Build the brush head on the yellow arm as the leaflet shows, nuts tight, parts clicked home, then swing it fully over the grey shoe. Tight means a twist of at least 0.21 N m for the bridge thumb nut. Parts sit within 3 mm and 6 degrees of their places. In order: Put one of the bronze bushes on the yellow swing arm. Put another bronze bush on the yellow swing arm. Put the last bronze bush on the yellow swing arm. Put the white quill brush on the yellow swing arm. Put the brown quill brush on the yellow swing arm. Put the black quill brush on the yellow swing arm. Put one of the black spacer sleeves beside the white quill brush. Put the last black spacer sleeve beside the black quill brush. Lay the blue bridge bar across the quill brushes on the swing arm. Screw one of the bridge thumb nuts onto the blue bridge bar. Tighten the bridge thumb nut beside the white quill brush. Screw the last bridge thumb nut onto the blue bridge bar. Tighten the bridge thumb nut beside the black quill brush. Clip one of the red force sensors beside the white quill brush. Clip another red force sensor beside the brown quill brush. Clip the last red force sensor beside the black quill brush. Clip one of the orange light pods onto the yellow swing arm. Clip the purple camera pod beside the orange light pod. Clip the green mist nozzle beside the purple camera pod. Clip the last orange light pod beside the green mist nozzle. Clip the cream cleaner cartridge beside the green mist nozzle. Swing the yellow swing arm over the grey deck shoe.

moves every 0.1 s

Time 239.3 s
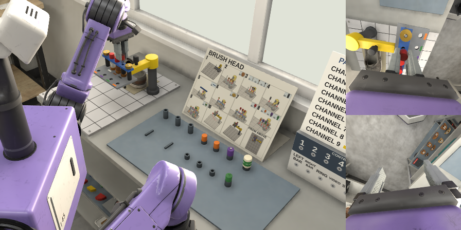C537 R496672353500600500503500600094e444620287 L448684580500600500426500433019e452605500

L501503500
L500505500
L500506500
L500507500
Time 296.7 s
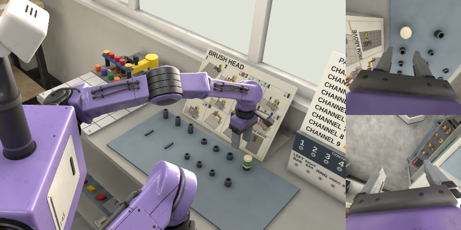C537 R496672353500600500503500600094e445620287 L558727502500600500426500432050e492639462

L514522486
L517526484
L515529485
L511528488e505527501
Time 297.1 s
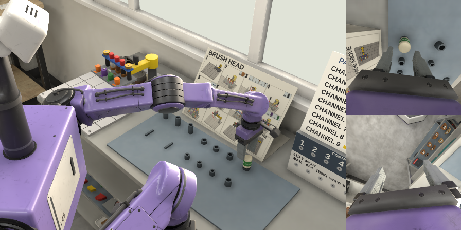C537 R496672353500600500503500600094e444620287 L563736497500600500426500432050e494648463

L506523493e503521500
L502517497
L501509500
L500504500
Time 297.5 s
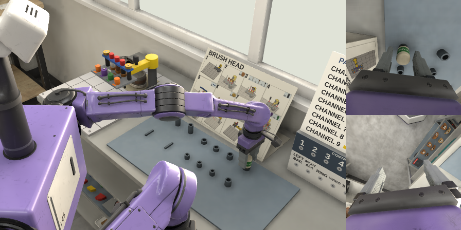C537 R496672353500600500503500600094e445620287 L565743495500600500426500432050e495654463

L500501500
hold
hold
L500500500500500500460
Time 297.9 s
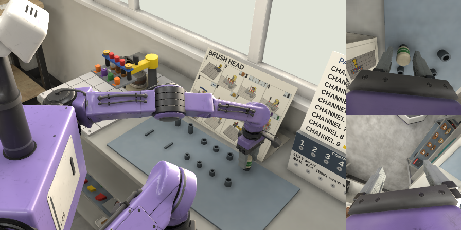C537 R496672353500600500503500600094e445620287 L565743495500600500426500432050e495654463

L500500500500500500460
L500500500500500500460
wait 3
L500491500
L498482501
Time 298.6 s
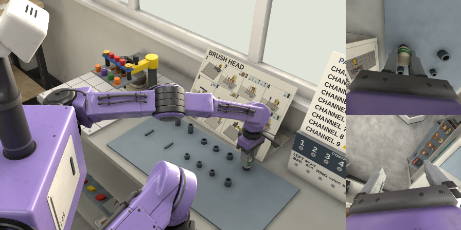C537 R496672353500600500503500600094e445620287 L565743495500600500426500432029e495653463

L492473505
L482469511
L469467519
L459466525e487457490
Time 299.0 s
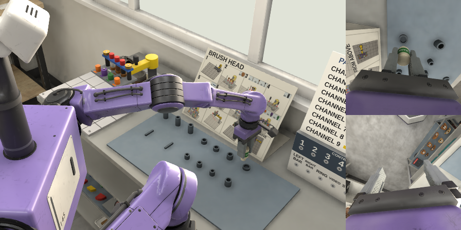C537 R496672353500600500503500600094e445620287 L560733498501600500426501432029e493643460

L452467529e485458492
L449468531e484461495
L448469531e483464499
L448470532e482466501
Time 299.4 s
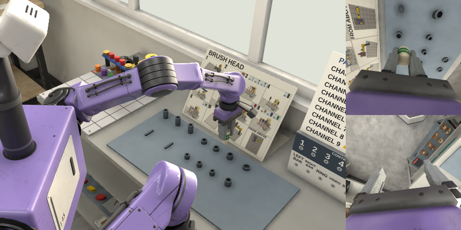C537 R496672353500600500503500600094e445620287 L543721509501600500426501432029e487628458

L447470532e482469503
L447471532
L447471532
L447472532
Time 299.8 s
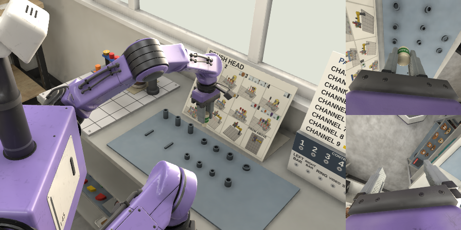C537 R496672353500600500503500600094e445620287 L524711520501600500426501432029e480617459

L447472532
L447473533e483480510
L447473533
L447473533
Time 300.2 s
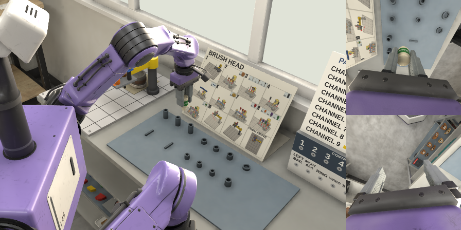C537 R496672353500600500503500600094e445620287 L506701531501600500426501432029e474609463

L447472533
L447472533
L447473532e482487516
L447473532500501501500e483489517
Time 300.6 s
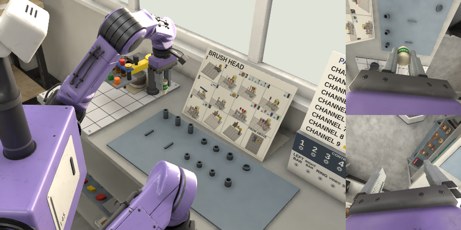C537 R496672353500600500503500600094e445620287 L490692541501600500426501432029e466603469

L447473533e483490519
L447474533
L446475534
L445478534
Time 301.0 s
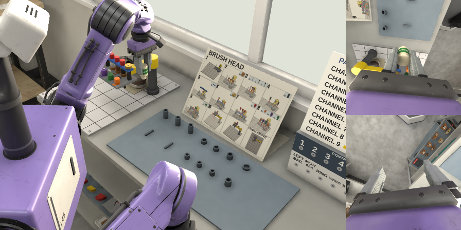C537 R496672353500600500503500600094e445620287 L469682554501600499426500433029e459599476

L444482534
L444488534e483500529
L446499533e493507532
L449510532e496511534
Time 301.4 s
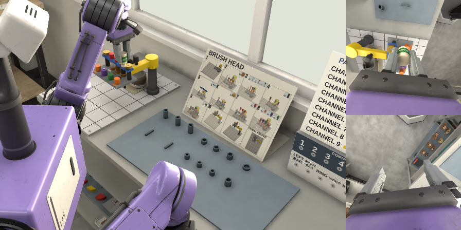C537 R496672353500600500503500600094e444620287 L449677566501600499426500433029e453598486

L458521527
L469527520
L482526511
L492520505
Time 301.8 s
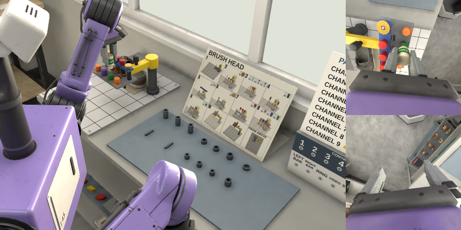C537 R496672353500600500503500600094e444620287 L437684573500600499426500433029e451602496

L498512501
hold
hold
hold
